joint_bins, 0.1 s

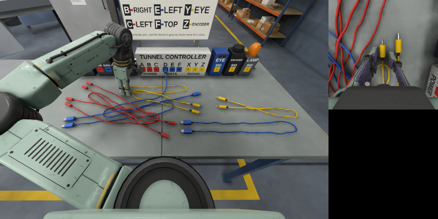R joints -74 107 82 104 -101 -97 -117, 680 189 22, 1 14 -99, 100 -9 0, 27. Torso joints 565. Base. Head 0 52. Camera 231 0 428, 62 0 -78, 0 -100 0

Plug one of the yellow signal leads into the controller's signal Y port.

127 128 128 127 128 128 129 58 128 128 128 128 128 128
